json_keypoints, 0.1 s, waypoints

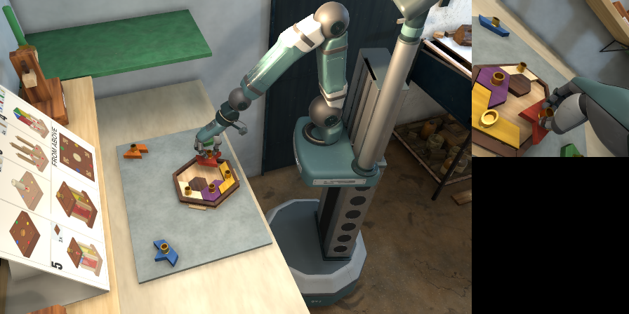R 469 95 99, 0 0 -100, 98 20 0, 15, tips 15 31 124, 24 61 126, 6 62 125. Base. Camera 377 1042 1058, 0 -69 -72, -100 1 -1
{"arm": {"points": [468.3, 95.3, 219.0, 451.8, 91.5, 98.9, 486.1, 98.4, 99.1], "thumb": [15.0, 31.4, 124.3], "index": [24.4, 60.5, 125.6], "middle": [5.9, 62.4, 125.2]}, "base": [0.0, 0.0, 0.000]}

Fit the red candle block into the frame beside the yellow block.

{"arm": {"points": [460.3, 103.5, 219.1, 449.8, 101.8, 99.1, 470.0, 106.3, 99.0], "thumb": [16.1, 43.3, 121.1], "index": [23.0, 54.1, 123.7], "middle": [5.8, 56.5, 123.0]}, "base": [0.9, 0.0, 0.000]}
